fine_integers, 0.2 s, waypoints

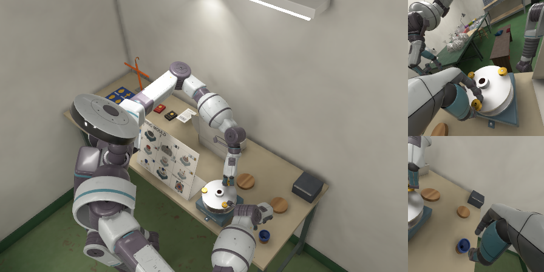R 638 -116 983, 0 0 -100, 82 57 0, 22, tips 21 29 153, 22 88 155, 9 54 93. L 530 159 939, 0 1 -100, 18 98 1, 0, tips 5 -44 153, 39 -71 154, 9 -55 88. Base. Camera 388 -939 2440, 2 69 -72, 100 -7 -4
63783,-11551,98306,14500,27838,20,2217,2103,2854,15297,2212,8807,15479,866,5416,9285,53024,15915,93885,-2775,-31272,-115,0,545,-4420,15276,3873,-7145,15434,887,-5452,8755,0,0,0

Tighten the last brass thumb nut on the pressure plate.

63820,-11585,98272,14501,27842,21,2222,2116,2845,15300,2206,8744,15477,862,5414,9293,53024,15816,93891,-2794,-31259,-105,91,135,-4247,15284,4215,-7421,15438,884,-5458,8687,2,-5,-1
